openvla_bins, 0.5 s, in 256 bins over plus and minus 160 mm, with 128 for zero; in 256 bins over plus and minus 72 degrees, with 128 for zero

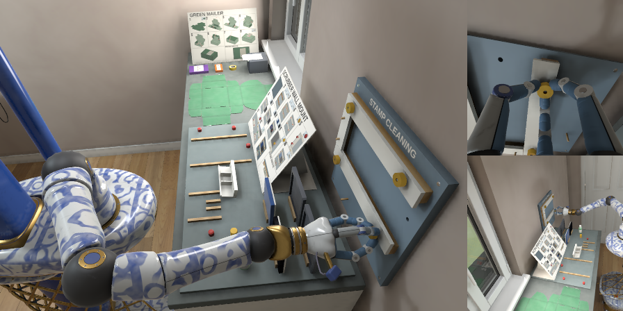R 303 174 649, 100 -9 3, 2 46 89, 19, tips 0 -17 145, 15 8 146, -16 9 146. Base. Camera 801, -4 -74 -67

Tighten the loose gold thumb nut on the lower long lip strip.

128 128 129 107 129 127 36 128 111 137 152 137 143 105 142 144 128 128 128
